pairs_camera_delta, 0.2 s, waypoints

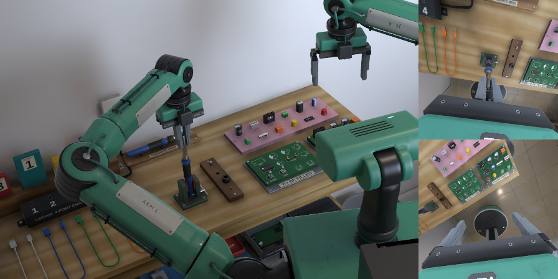R 319 -153 1712, 8 79 61, 99 -13 4, 110. L -65 5 1775, 9 80 59, 89 -33 32, 10. Base. Camera 1283, -8 -79 -61

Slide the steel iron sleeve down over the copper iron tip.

R: position x=+0 y=+0 z=+1 rotation rx=+0.0 ry=+0.0 rz=+0.0 | L: position x=+0 y=+5 z=+4 grip=-3 | base forward=+0 left=+0 turn_left=+0.0
